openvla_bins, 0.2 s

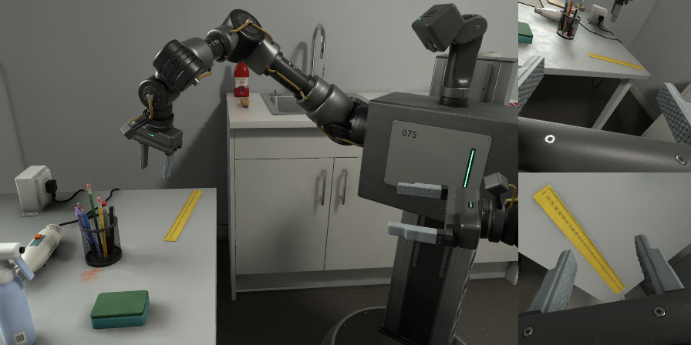R -259 -10 953, -20 82 54, -90 -37 22, 57. L 248 62 671, -90 -11 42, 41 -51 75, 110. Camera 528, 2 -93 -37

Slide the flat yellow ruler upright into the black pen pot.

140 144 153 148 123 109 132 128 128 128 128 128 128 255
